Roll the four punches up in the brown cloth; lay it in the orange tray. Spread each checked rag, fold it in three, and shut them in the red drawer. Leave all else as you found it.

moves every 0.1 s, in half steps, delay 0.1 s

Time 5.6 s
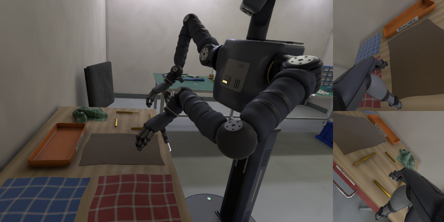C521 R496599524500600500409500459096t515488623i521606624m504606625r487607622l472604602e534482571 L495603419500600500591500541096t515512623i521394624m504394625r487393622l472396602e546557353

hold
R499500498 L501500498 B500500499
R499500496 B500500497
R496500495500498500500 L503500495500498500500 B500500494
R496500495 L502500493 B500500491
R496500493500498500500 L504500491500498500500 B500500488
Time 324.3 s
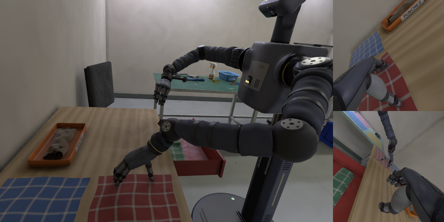C521 R499585496477590463497462408060t515509624i521584625m504584625r487584622l472587609e561525589 L483618385499600500599501513096t515508624i521397625m504397625r487397621l472399604e572549343

R412440486469542519500e494512496
R410446502474546515500e494510496
R409458518480550511500e496520496
R415474534488554506500
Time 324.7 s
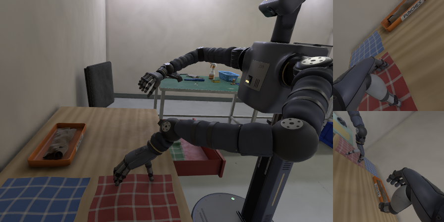C521 R478572494453577457476442422060t515509624i521584625m504584625r487584622l472587609e559527588 L483618385499600499599501513096t515508624i521397625m504397625r487397621l472399604e572549343

R425490548494554498500e498522496
R439504554498552488500e498522496
R456524559505546480500e498522496
R474538557509540474500e498520496
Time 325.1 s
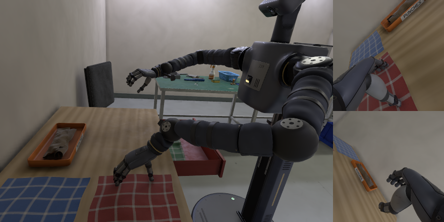C521 R463571505443579475445442440060t515509624i521584625m504584625r487584622l472587609e558532587 L483618385499600499599501513096t515508624i521397625m504397625r487397621l472399604e572549343

R491546554509534468500e500522496
R509550544511526464500e500520496
R523552535511518462500e500518496
R533548527509512462500e504520498
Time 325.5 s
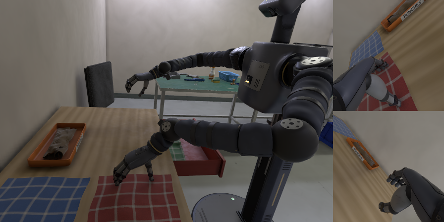C521 R463583517461592493421463452060t515509624i521584625m504584625r487584622l472587609e558536587 L483618385499600500599501513096t515508624i521397625m504397625r487397621l472399604e572549343

R540544519507506462500e502514498
R540536513505502466500e502512498
R538528507505498470500e500510498
R536522503503496474500e500510498
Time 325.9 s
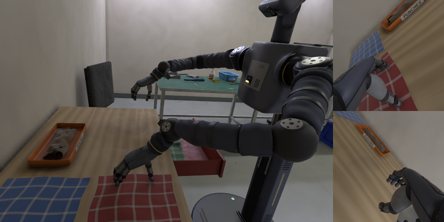C521 R472592521487599499412488454060t515509624i521584625m504584625r487584622l472587609e559540586 L483618385499600500599501513096t515508624i521397625m504397625r487397621l472399604e572549343

R528514501500496482500e500506498
R520510501500498488500e502504500
R510504500500500494500e500504498
R504502500500500496500
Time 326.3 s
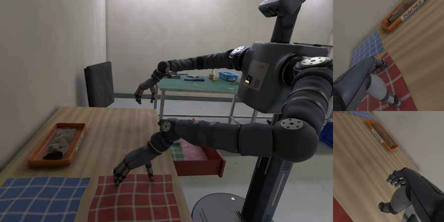C521 R478595521499600500412499452060t515509624i521584625m504584625r487584622l472587609e559541586 L483618385499600500599501513096t515508624i521397625m504397625r487397621l472399604e572549343

hold
hold
hold
L500500508
L498500514
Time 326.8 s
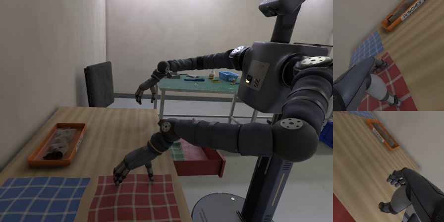C521 R478595521500600500412500452060t515509624i521584625m504584625r487584622l472587609e559541586 L483618385499600500599501513096t515508624i521397625m504397625r487397621l472399604e572549343

L497500522
L497498528
L495498534e482500514
L493500542e477500519
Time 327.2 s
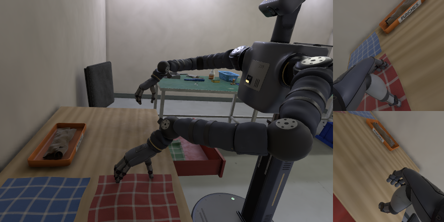C521 R478595521500600500412500452060t515509624i521584625m504584625r487584622l472587609e559541586 L483618389499600500599501512096t515508624i521397625m504397625r487397621l472399604e570550345

R500498500 L493500552
L492500562
L490500572
L488500578
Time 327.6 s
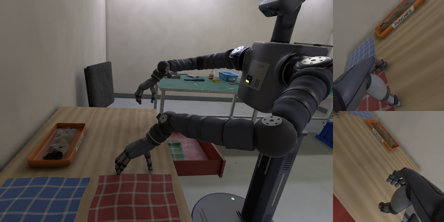C521 R478595521500600500412500452060t515509624i521584625m504584625r487584622l472587609e559541586 L481618401499600500599501513096t515508624i521397625m504397625r487397621l472399604e565552351

L490500580e463510549
L490500580e463506551
L488498580e465506555
L490498580
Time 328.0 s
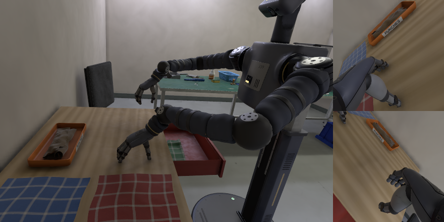C521 R478595521500600500412500452060t515509624i521584625m504584625r487584622l472587609e559542586 L478618418499600499599501513096t515508624i521397625m504397625r487397621l472399604e557554362

L490500578
L490500576
L490500576
L490500578e476502565
